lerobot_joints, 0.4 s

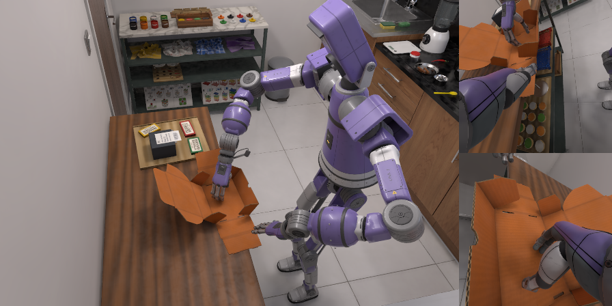R joints 77 32 -102 88 66 -32 6, 453 -34 860, -3 -5 -100, 52 85 -6, 60, tips 15 9 125, 21 84 126, 4 85 125, -12 85 121. L joints 52 81 -73 115 84 -41 -31, 315 295 908, -9 14 -99, -51 84 17, 30, tips 55 -104 75, 27 -144 97, 5 -154 102, -17 -145 98. Torso joints 527. Base. Camera 668 978 2030, -17 -72 -67, -98 20 2
{"right_j1.pos": 77.4, "right_j2.pos": 32.4, "right_j3.pos": -101.9, "right_j4.pos": 87.6, "right_j5.pos": 66.4, "right_j6.pos": -32.3, "right_j7.pos": 5.7, "right_grip.pos": 63, "right_thumb_x.pos": 15.1, "right_thumb_y.pos": 9.3, "right_thumb_z.pos": 124.6, "right_index_x.pos": 21.2, "right_index_y.pos": 84.3, "right_index_z.pos": 125.6, "right_middle_x.pos": 4.1, "right_middle_y.pos": 84.9, "right_middle_z.pos": 125.3, "right_ring_x.pos": -12.3, "right_ring_y.pos": 85.3, "right_ring_z.pos": 121.5, "left_j1.pos": 51.8, "left_j2.pos": 81.0, "left_j3.pos": -73.2, "left_j4.pos": 114.6, "left_j5.pos": 84.5, "left_j6.pos": -40.5, "left_j7.pos": -31.2, "left_grip.pos": 31, "left_thumb_x.pos": 54.9, "left_thumb_y.pos": -103.7, "left_thumb_z.pos": 74.8, "left_index_x.pos": 26.7, "left_index_y.pos": -143.9, "left_index_z.pos": 96.8, "left_middle_x.pos": 4.6, "left_middle_y.pos": -153.6, "left_middle_z.pos": 101.8, "left_ring_x.pos": -17.5, "left_ring_y.pos": -144.7, "left_ring_z.pos": 98.3, "t1.pos": 527.1, "forward.pos": 0.0, "left.pos": 0.0, "turn_left.pos": 0.0}

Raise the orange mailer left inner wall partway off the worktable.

{"right_j1.pos": 77.3, "right_j2.pos": 31.7, "right_j3.pos": -102.5, "right_j4.pos": 86.5, "right_j5.pos": 67.1, "right_j6.pos": -33.2, "right_j7.pos": 5.1, "right_grip.pos": 65, "right_thumb_x.pos": 15.1, "right_thumb_y.pos": 9.2, "right_thumb_z.pos": 124.5, "right_index_x.pos": 21.1, "right_index_y.pos": 84.3, "right_index_z.pos": 124.6, "right_middle_x.pos": 4.8, "right_middle_y.pos": 88.9, "right_middle_z.pos": 126.3, "right_ring_x.pos": -12.3, "right_ring_y.pos": 85.2, "right_ring_z.pos": 121.5, "left_j1.pos": 40.6, "left_j2.pos": 87.1, "left_j3.pos": -77.4, "left_j4.pos": 107.5, "left_j5.pos": 112.6, "left_j6.pos": -21.4, "left_j7.pos": -64.3, "left_grip.pos": 31, "left_thumb_x.pos": 55.8, "left_thumb_y.pos": -103.3, "left_thumb_z.pos": 74.8, "left_index_x.pos": 26.7, "left_index_y.pos": -143.2, "left_index_z.pos": 97.3, "left_middle_x.pos": 3.9, "left_middle_y.pos": -153.1, "left_middle_z.pos": 102.0, "left_ring_x.pos": -17.5, "left_ring_y.pos": -146.7, "left_ring_z.pos": 95.3, "t1.pos": 526.6, "forward.pos": 0.2, "left.pos": 0.0, "turn_left.pos": 0.0}
